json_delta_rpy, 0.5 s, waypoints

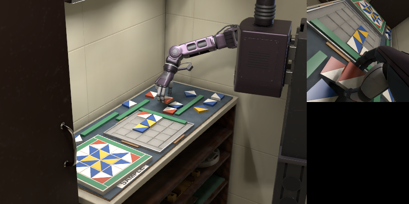R 456 -281 63, 1 0 -100, 28 96 0, 43, tips 12 11 104, 20 67 105, 6 67 105, -8 34 49, -18 34 44. Base. Camera -78 1511 933, 28 -86 -43, -95 -32 1

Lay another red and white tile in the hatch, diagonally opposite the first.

{"arm": {"position": {"x": -25.9, "y": 143.8, "z": 0.8}, "rotation": {"roll": 0.6, "pitch": 0.3, "yaw": 0.5}, "grip": 0.34, "thumb": {"thumb_x": 2.2, "thumb_y": 21.0, "thumb_z": -4.1}, "index": {"index_x": -1.0, "index_y": -11.6, "index_z": -1.9}, "middle": {"middle_x": -0.9, "middle_y": -9.0, "middle_z": -2.0}, "ring": {"ring_x": -0.2, "ring_y": 1.7, "ring_z": -2.0}, "little": {"little_x": 0.0, "little_y": 1.0, "little_z": -1.0}}, "base": {"forward": -0.2, "left": 0.1, "turn_left": 0.0}}
